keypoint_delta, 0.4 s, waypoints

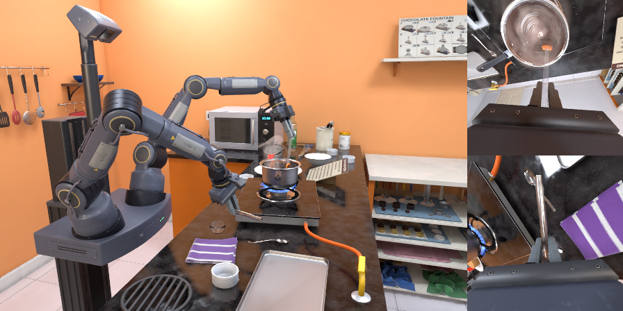R -5 456 1091, 27 91 32, -59 42 -69, 12. L 234 255 1391, 36 89 -29, 63 0 78, 11. Base. Camera 1430, 0 24 97, 100 1 0

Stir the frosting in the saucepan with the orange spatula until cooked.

R500500500493505491507494508 L437500529493500492507500509 B500500500
